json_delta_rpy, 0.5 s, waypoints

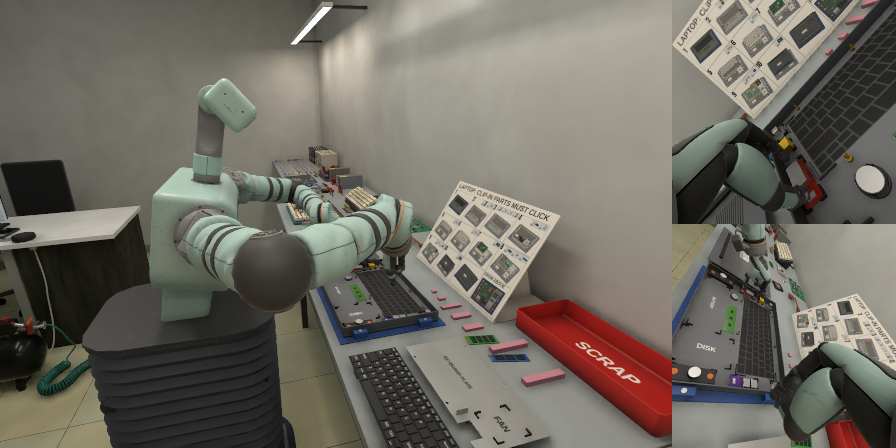R 453 -246 159, 1 1 -100, 59 81 1, 0, tips 17 37 67, 15 40 105, 5 36 63. L 481 121 35, 6 0 -100, -100 -1 -6, 21, tips 13 -16 104, 12 -62 105, 5 -36 59. Base. Camera 172 -907 534, 22 92 -32, 97 -24 -3

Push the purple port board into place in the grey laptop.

{"right": {"position": {"x": 14.3, "y": 43.2, "z": -78.1}, "rotation": {"roll": 8.3, "pitch": -6.6, "yaw": -18.1}, "thumb": {"thumb_x": 0.8, "thumb_y": 0.6, "thumb_z": 0.1}, "index": {"index_x": 0.2, "index_y": 0.5, "index_z": 0.0}, "middle": {"middle_x": 0.0, "middle_y": 0.0, "middle_z": -0.1}}, "left": {"position": {"x": -7.5, "y": 34.8, "z": 50.4}, "rotation": {"roll": 0.3, "pitch": 1.1, "yaw": -14.7}, "thumb": {"thumb_x": 0.3, "thumb_y": -0.1, "thumb_z": 0.0}, "middle": {"middle_x": 0.0, "middle_y": 0.1, "middle_z": 3.6}}, "base": {"forward": 0.0, "left": -0.2, "turn_left": 0.0}}
